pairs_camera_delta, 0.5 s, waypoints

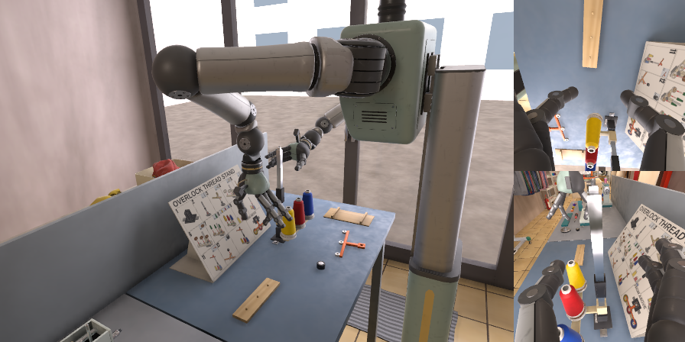R 110 -25 1286, -54 49 -68, -83 -19 53, 97, tips 0 -56 150, 23 76 146, 0 59 150, -23 76 146. L -6 138 989, 5 95 32, -85 -13 50, 54, tips 0 37 145, 23 -102 129, 0 -35 147, -23 -103 129. Base. Camera 701, -5 -94 -33

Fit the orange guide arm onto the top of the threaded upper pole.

R: position x=+3 y=+1 z=+2 rotation rx=+0.6 ry=-0.6 rz=+0.0 grip=+29 thumb thumb_x=+0 thumb_y=-16 thumb_z=-5 index index_x=+0 index_y=+26 index_z=-16 middle middle_x=+0 middle_y=+13 middle_z=-3 ring ring_x=+0 ring_y=+26 ring_z=-17 | L: position x=+0 y=+0 z=+0 grip=+1 thumb thumb_x=+0 thumb_y=+0 thumb_z=+0 index index_x=+0 index_y=+0 index_z=+0 middle middle_x=+0 middle_y=+0 middle_z=+0 ring ring_x=+0 ring_y=-1 ring_z=+0 | base forward=-1 left=+0 turn_left=+0.0
